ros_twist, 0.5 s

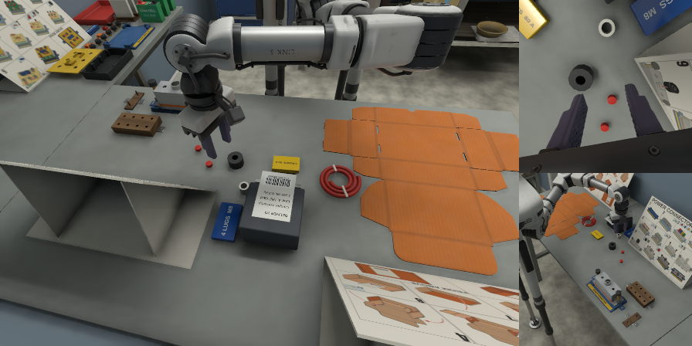R 646 -190 120, 0 -1 -100, 93 -37 0, 44. Base. Camera 996 -6 524, -57 -16 -81, -18 98 -7

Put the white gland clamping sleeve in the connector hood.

twist: {linear: {x: 0.055, y: 0.066, z: -0.083}, angular: {x: 0.00, y: 0.00, z: 0.58}}
gripper: {position: 0.044}
cmd_vel: {linear: {x: 0.000, y: 0.000}, angular: {z: 0.000}}
